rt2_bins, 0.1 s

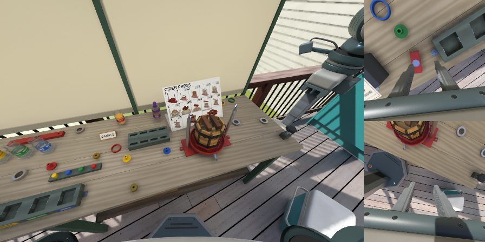R 417 -379 377, 0 0 -100, 50 -87 0, 49. L 173 923 104, 0 -2 -100, -16 -99 2, 55. Base. Head -1 46. Camera 132 0 665, 69 -1 -72, -2 -100 0

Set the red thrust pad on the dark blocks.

0 128 128 128 128 128 128 157 127 130 123 129 128 128 145 128 128 128 128 128
